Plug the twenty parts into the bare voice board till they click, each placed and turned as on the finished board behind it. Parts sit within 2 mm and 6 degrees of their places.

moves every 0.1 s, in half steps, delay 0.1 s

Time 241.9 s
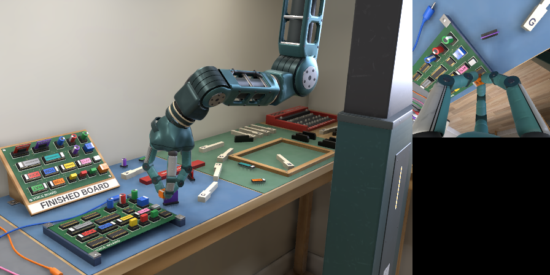C517 R485603486497600498596503472011t500484651i508505649m486508651e555545524

R502530499504486492500t499513493i494497497m515486489
R501522502500496497500t499513493m515486489
R500510500t499513493m515485489
Rt499514493m515485489
Rt499514493m515485489
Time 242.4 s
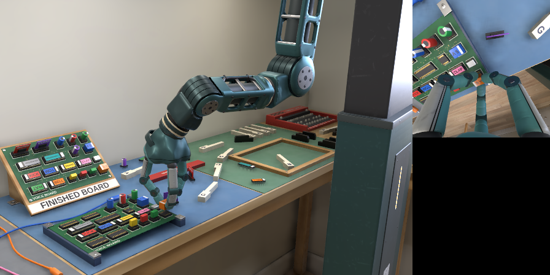C517 R485607485500600500598500479011t500484651i508505649m486508651e553544523

Rt499514493m515485489
Rt499514493i495497497m515485489
Rt499514493m515485489
Rt499514493m515485489
Rt499514493m515485489
Rt499514493m515485489
Rt499514493m515485489
R501504502497502502500t499514493m515485489
R501510504494502505500t499514493m515485489
R501510502t499514493m515485489
R502510499t499514493m515485489
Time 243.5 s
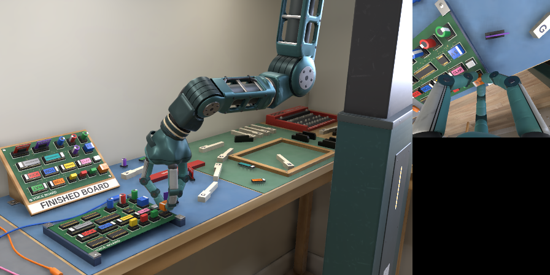C517 R485608486498600497598501478011t500484651i508505649m486508651e555545525

R500508497t499514493m515485489
R499506498501502502500t499514493i496497498m515485489
Rt499514493i496497498m515484489
R501500502500500500500t499514493i496497498m515484489
R501500502t499514493m515484489
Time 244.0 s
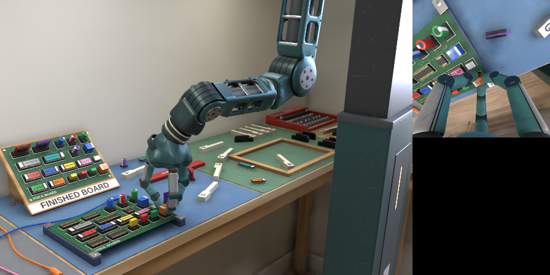C517 R485610485497600497597502477011t500484651i508505649m486508651e555545524

Rt499514492m515484488
R500502500t499516491i493495495m517483486
R501508502t499518491i491494495m519482485
R504516502t499518490i491494494m520482484
R507522503t499519489i490493493m521481483
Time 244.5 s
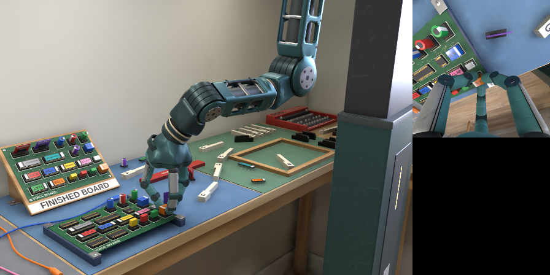C517 R485610485497600497597502478011t500485651i508504648m486508651e555545525

R508528504t499521488i487492492m524480481
R508530504i480488484m528484480
Rt500523487i479488483m529483479
R504512502
R500496500
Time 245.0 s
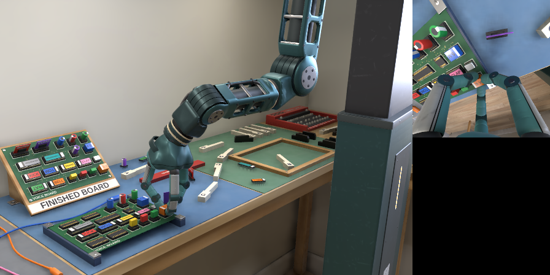C517 R485611485496600496597503478009t500485650i507504647m486508650e555545525

R500496500
R500496500
hold
Rt500520488i482489486m526485481
Rt500517491i485491489m522487486
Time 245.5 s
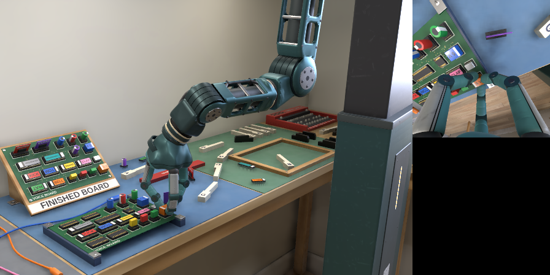C517 R485610485497600497597502478010t500485651i507504647m486508651e555545525

R500494500t500506497i494497496m508495496
R500492500t500499500i501500500m499500500
R500488500t500499500
R500482500
R500478500
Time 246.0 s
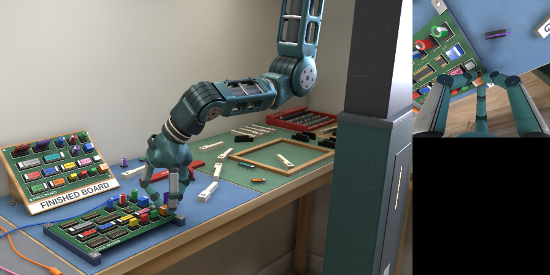C517 R485609485497600497597502477014t500482651i508505648m484509652e555545525

R501480502i501500500
R501488502t500499501i505503503m499501501
R500496500t500498501i507504504m498501501
Rt500497501i507504503
Ri505503502m498501501
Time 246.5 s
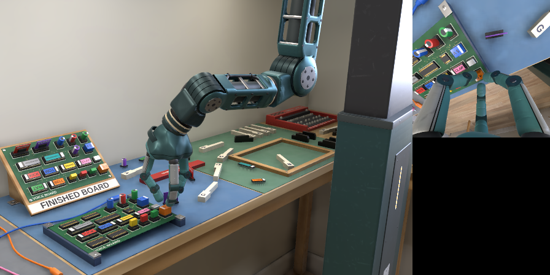C517 R485605485498600497597502477018t500482652i513508651m484509652e555545525

R500498500t500502501i500500502m501499501
R500490503t500504500i498499501m503498500
R499480506500502500500t500505500i496498500m504498500
R496470518503508500500t500505500i495497500m504497500
R490466537504514499500t500505500m504498500
